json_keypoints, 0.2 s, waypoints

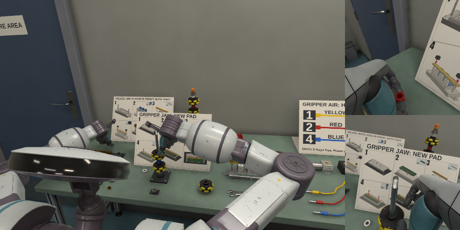R 731 -18 165, 6 38 -92, 99 -15 0, 20, tips 24 29 133, 25 87 135, 9 54 93. L 955 418 26, 38 -18 -91, -42 -91 0, 7, tips 24 -38 133, 26 -76 135, 9 -56 79. Base. Camera -213 -333 798, 88 24 -41, 23 -97 -6
{"right": {"points": [723.5, -63.9, 275.9, 710.8, -15.0, 165.2, 750.6, -21.2, 165.2], "thumb": [24.2, 29.5, 133.1], "index": [25.5, 86.6, 135.3], "middle": [8.8, 53.9, 92.7]}, "left": {"points": [910.3, 439.7, 134.8, 949.7, 405.5, 25.9, 961.3, 430.4, 25.7], "thumb": [24.1, -37.9, 132.8], "index": [26.4, -75.7, 135.4], "middle": [8.6, -55.8, 79.0]}, "base": [0.0, 0.0, 0.000]}

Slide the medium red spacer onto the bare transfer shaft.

{"right": {"points": [712.0, -114.0, 281.2, 699.6, -66.0, 170.1, 739.6, -72.5, 170.2], "thumb": [24.3, 28.9, 133.2], "index": [25.3, 86.3, 135.2], "middle": [8.8, 53.9, 92.9]}, "left": {"points": [895.9, 417.5, 174.8, 932.5, 381.6, 65.8, 943.3, 398.5, 65.7], "thumb": [24.3, -41.0, 131.6], "index": [27.4, -72.7, 133.4], "middle": [8.6, -55.8, 78.9]}, "base": [-0.1, 0.0, 0.000]}
